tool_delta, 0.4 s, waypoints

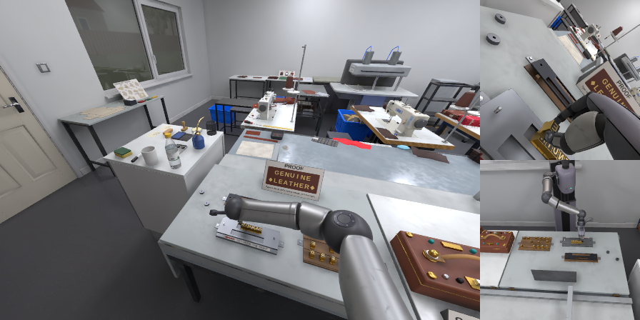R 4 603 446, 1 100 -1, 30 1 95, 4, tips 13 27 104, 13 51 105, 5 37 52, -9 36 47. Base. Camera 674, 0 57 82, 100 0 0

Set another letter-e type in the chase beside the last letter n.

R514498522500501500496t501510497i501491497m500500501r500500500 B500500500
